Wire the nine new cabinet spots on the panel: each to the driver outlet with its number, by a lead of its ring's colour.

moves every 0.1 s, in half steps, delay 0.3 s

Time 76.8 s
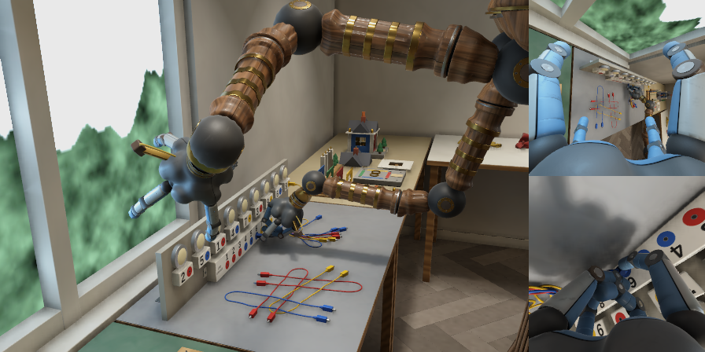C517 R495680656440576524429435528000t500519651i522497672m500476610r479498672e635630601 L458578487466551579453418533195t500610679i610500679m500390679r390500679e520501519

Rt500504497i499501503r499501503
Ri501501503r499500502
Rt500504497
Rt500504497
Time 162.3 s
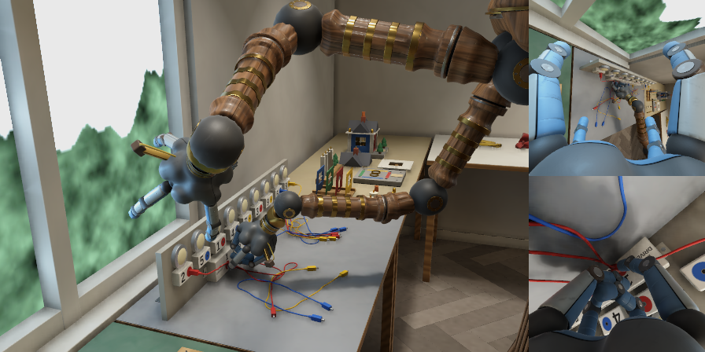C517 R471678600440577524429436529000t500518652i514500677m500476610r485500677e618624592 L458578487466551579453418533195t500610679i610500679m500390679r390500679e520501519

Rt500505493i483500489
hold
Rt500505493
hold
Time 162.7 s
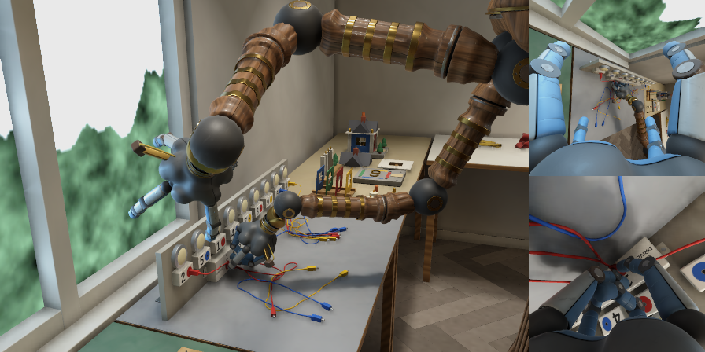C517 R471678600440576524429436529000t500517654i513500676m500477610r486500676e618624592 L458578487466551579453418533195t500610679i610500679m500390679r390500679e520501519

hold
R508496498
R514496494
R524498491
R535502485
R543502477
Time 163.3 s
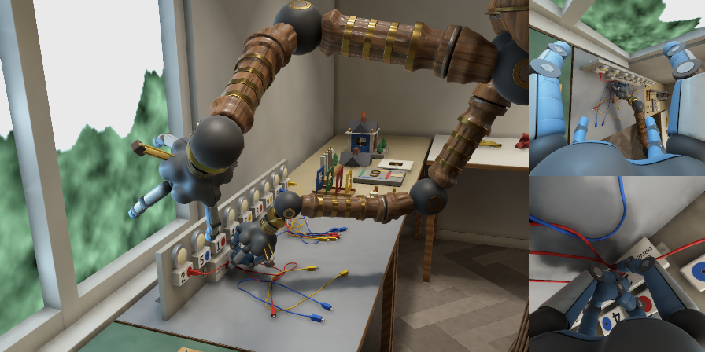C517 R472678600440576524429435529000t500519650i512500675m500476610r487501676e618624592 L458578487466551579453418533195t500610679i610500679m500390679r390500679e520501519

R543500475t500504498
R533498481
R520500489t500505494
R510500496
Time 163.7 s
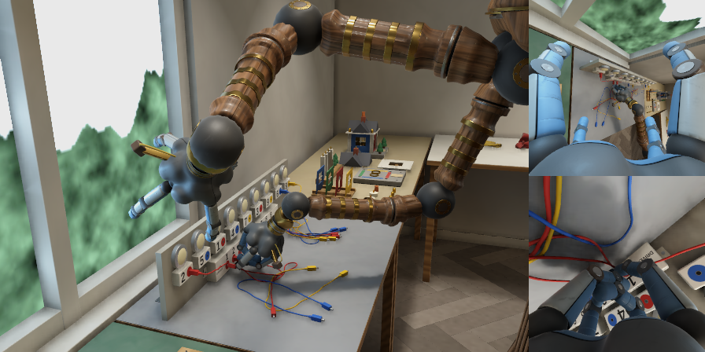C517 R477678597440577524429436528000t500518651i505501671m500475609r491499673e625627591 L458578487466551579453418533195t500610679i610500679m500390679r390500679e520501519

R504498500
hold
Rt500504496
hold
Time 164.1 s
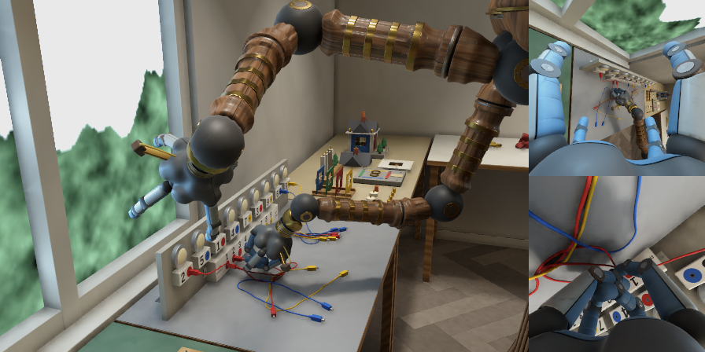C517 R483678593440576524429435528000t500519650i505501671m500476610r491499673e629628590 L458578487466551579453418533195t500610679i610500679m500390679r390500679e520501519

Rt500504497
hold
Rt500504497
Rt500504497
Rt500504498
R502498502t500504496
Rt500505493
Ri516499507r487501505
